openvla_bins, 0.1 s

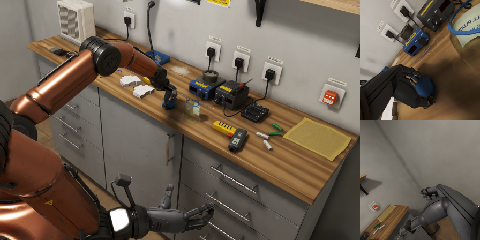R 21 168 741, 49 -33 81, 86 36 -37, 81, tips 13 -10 103, 18 89 104, 3 90 105, -11 90 102. L -45 -70 1458, -7 82 57, -47 48 -74, 51, tips 13 -7 104, 18 -71 106, 3 -72 105, -10 -67 102. Camera 1668, 6 -82 -57

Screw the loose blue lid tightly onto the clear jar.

128 128 128 128 128 128 255 128 128 128 128 128 128 128 128 128 128 128 128 128 128 128 128 128 128 158 128 128 128 128 129 128 128 128 128 128 129 128
